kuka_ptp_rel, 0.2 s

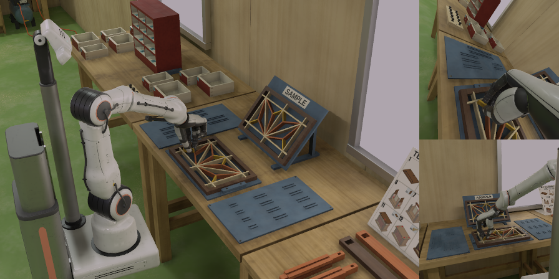R joints -34 -10 130 14 23 -41, 448 309 38, 11 -1 -99, 63 77 6, 0, tips 21 56 176, 33 77 178, 8 77 178, -14 61 79, -31 60 72. Torso joints 329. Base. Camera -160 -1535 1233, 30 80 -51, 93 -36 -2

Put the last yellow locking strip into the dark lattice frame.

PTP_REL {A1 2.52, A2 1.36, A3 -0.88, A4 8.06, A5 3.06, A6 -8.76}
